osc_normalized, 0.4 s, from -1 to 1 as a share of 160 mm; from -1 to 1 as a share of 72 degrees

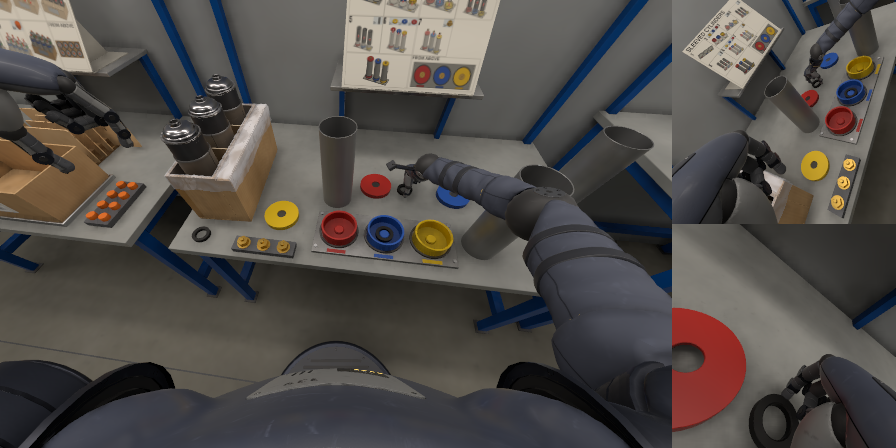R 733 -270 718, 0 0 -100, 99 -17 0, 35, tips 15 12 124, 15 80 125, 6 44 73, -10 41 65, -21 39 59. L 381 331 1154, 0 0 -100, -71 71 0, 38, tips 15 -10 125, 15 -83 126, 6 -44 74, -10 -40 66, -22 -39 60. Base. Head 0 55. Camera 122 0 1346, 57 0 -82, 0 -100 0

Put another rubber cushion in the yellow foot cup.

[-0.084, -0.001, 0.294, 0.000, 0.000, 0.000, 0.61, -0.001, 0.016, 0.004, 0.001, -0.011, 0.000, 0.000, 0.000, -0.017, 0.000, 0.000, -0.016, 0.004, 0.000, -0.015, 0.000, 0.000, 0.000, 0.000, 0.000, 0.000, 0.21, 0.000, 0.000, 0.000, 0.000, 0.000, 0.000, 0.000, 0.000, 0.000, 0.000, 0.000, 0.000, 0.000, 0.000, 0.000, 0.000, 0.000, 0.000, 0.000, 0.000]
